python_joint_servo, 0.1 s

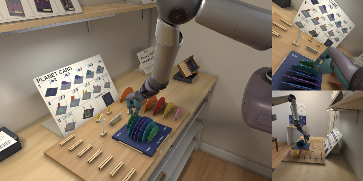R joints -35 74 -36 104 -23 -29 63, 566 33 104, 1 0 -100, 99 -11 1, 0, tips 15 38 124, 17 51 125, 7 45 64, -10 42 57, -22 41 52. Torso joints 886. Base. Camera 151 656 632, 48 -74 -48, -84 -55 1
arm.servo_j([-0.613, 1.289, -0.621, 1.809, -0.394, -0.500, 1.106])
arm.gripper.move(0.000)
arm.move_thumb(0.015, 0.038, 0.124)
arm.move_index(0.017, 0.051, 0.125)
arm.move_middle(0.007, 0.045, 0.064)
arm.move_ring(-0.010, 0.042, 0.057)
arm.move_little(-0.022, 0.041, 0.052)
torso.move(0.886)
base.move(0.000, 0.000, 0.000)

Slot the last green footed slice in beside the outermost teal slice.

arm.servo_j([-0.614, 1.301, -0.620, 1.802, -0.385, -0.501, 1.104])
arm.move_thumb(0.016, 0.045, 0.122)
arm.move_index(0.018, 0.045, 0.123)
arm.move_middle(0.007, 0.045, 0.065)
arm.move_ring(-0.011, 0.042, 0.057)
arm.move_little(-0.021, 0.041, 0.052)
